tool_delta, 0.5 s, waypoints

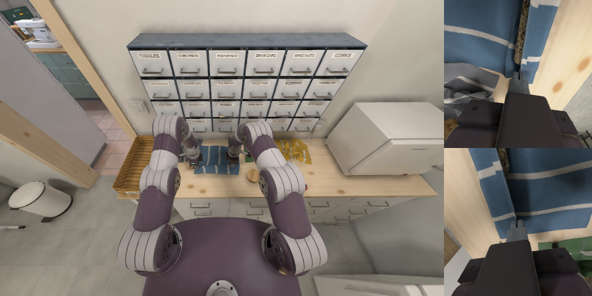R 66 791 493, -1 100 -1, 0 1 100, 2. L -158 794 484, 0 100 -1, 0 -1 -100, 2. Base. Head 0 52. Camera 830, 0 78 62, 100 0 0

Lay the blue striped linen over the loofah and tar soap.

R498500505499499500524 L499500503500500500520 B500500500 E501500
